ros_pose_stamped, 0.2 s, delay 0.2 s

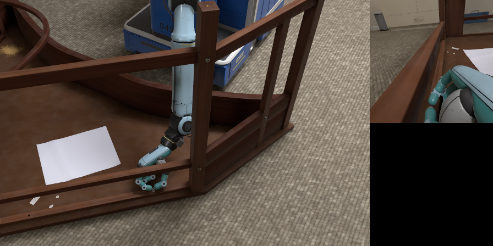R 975 314 48, 50 39 -77, 63 -78 1, 0, tips 20 42 129, 23 67 130, 8 53 74, -12 50 67, -26 50 61. Camera 1666 824 1287, -60 -34 -72, -51 86 2
pose: {position: {x: 0.9749, y: 0.3140, z: 0.0479}, orientation: {x: -0.888, y: -0.313, z: -0.319, w: 0.109}}
gripper: {position: 0.0005}
thumb: {thumb_x: 0.0200, thumb_y: 0.0419, thumb_z: 0.1286}
index: {index_x: 0.0230, index_y: 0.0668, index_z: 0.1302}
middle: {middle_x: 0.0077, middle_y: 0.0535, middle_z: 0.0742}
ring: {ring_x: -0.0120, ring_y: 0.0496, ring_z: 0.0669}
little: {little_x: -0.0262, little_y: 0.0500, little_z: 0.0606}

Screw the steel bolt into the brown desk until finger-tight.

pose: {position: {x: 0.9729, y: 0.3144, z: 0.0474}, orientation: {x: -0.798, y: -0.498, z: -0.287, w: 0.179}}
gripper: {position: 0.0050}
thumb: {thumb_x: 0.0205, thumb_y: 0.0395, thumb_z: 0.1286}
index: {index_x: 0.0220, index_y: 0.0712, index_z: 0.1301}
middle: {middle_x: 0.0077, middle_y: 0.0525, middle_z: 0.0802}
ring: {ring_x: -0.0120, ring_y: 0.0486, ring_z: 0.0714}
little: {little_x: -0.0257, little_y: 0.0485, little_z: 0.0646}
